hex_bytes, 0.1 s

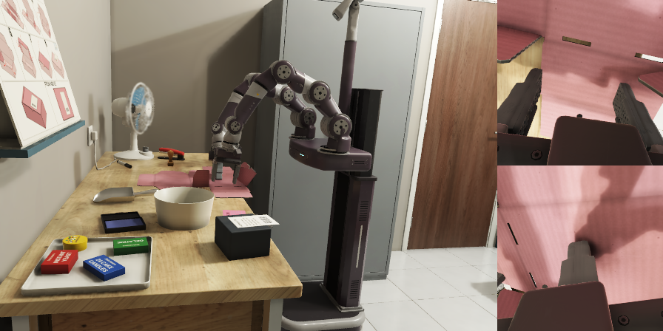R -108 404 1668, 5 88 -47, -18 47 86, 0. L -78 377 1525, -13 99 2, 97 12 21, 77. Base. Camera 1281, 1 20 98, 100 -6 0

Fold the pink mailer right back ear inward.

800800800800800800FF180C70584B8207D77FE000800800800
